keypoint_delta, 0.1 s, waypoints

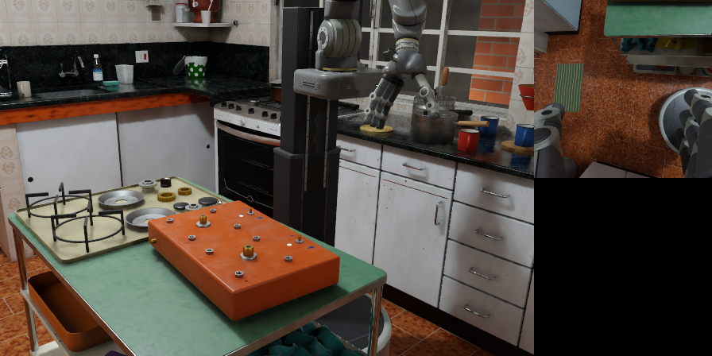R 364 251 1330, -8 91 -41, -67 26 70, 152, tips 0 -92 176, 30 90 178, 0 90 178, -30 90 178. Base. Camera 545, 0 31 95, 100 -1 0

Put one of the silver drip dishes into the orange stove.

R498500500500499500501500500i500500500m500500500r500500500 B500500409
